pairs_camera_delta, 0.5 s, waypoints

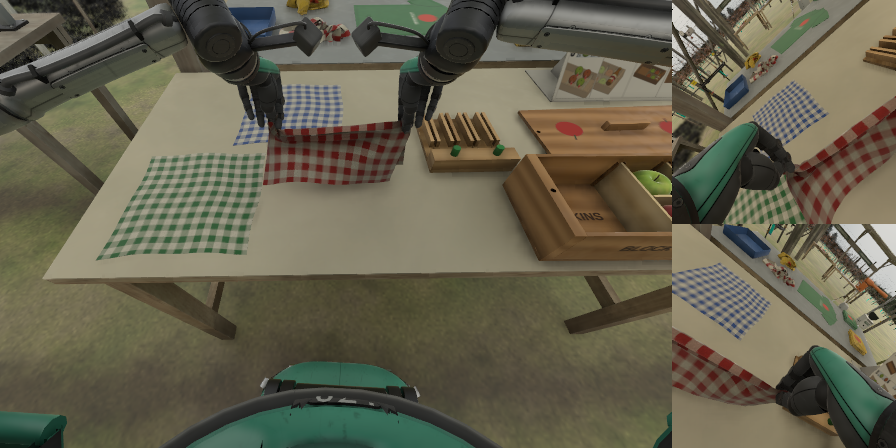R 124 -185 471, 1 55 84, 2 -84 55, 0, tips 11 39 125, 17 52 126, 3 51 126, -12 47 122, -27 49 110. L -113 -188 479, 1 56 83, -3 83 -56, 0, tips 13 -56 118, 21 -42 120, 4 -58 127, -12 -49 122, -28 -51 109. Base. Head 3 49. Camera 455, -1 -55 -83

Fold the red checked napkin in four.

R: position x=-1 y=+24 z=-15 rotation rx=-6.3 ry=-0.2 rz=+0.7 grip=+1 thumb thumb_x=+6 thumb_y=+26 thumb_z=-10 index index_x=+2 index_y=-16 index_z=-6 middle middle_x=+1 middle_y=-7 middle_z=-4 ring ring_x=+0 ring_y=+0 ring_z=+0 little little_x=+0 little_y=+0 little_z=+0 | L: position x=-1 y=+24 z=-15 rotation rx=-6.1 ry=-0.4 rz=+0.3 thumb thumb_x=+6 thumb_y=-16 thumb_z=-10 index index_x=-1 index_y=+5 index_z=-3 middle middle_x=+0 middle_y=+13 middle_z=-6 ring ring_x=+0 ring_y=+0 ring_z=+0 little little_x=+0 little_y=+0 little_z=+0 | base forward=+0 left=+0 turn_left=+0.0
